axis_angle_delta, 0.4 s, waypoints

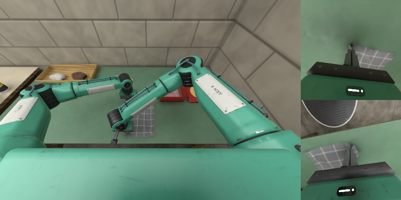R 332 152 41, 6 0 -100, 0 100 0, 2. L 547 150 40, -7 0 -100, 0 -100 0, 2. Base. Head 0 54. Camera 129 3 664, 58 0 -81, 0 -100 0

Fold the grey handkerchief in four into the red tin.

right position: 0.0 2.1 -1.7; rotation: 0.83 -0.44 -0.34 0.4; gripper: 0.9
left position: 0.0 2.0 -1.6; rotation: 0.54 0.28 -0.79 1.2; gripper: 1.7
base: 0.0 0.1 0.0
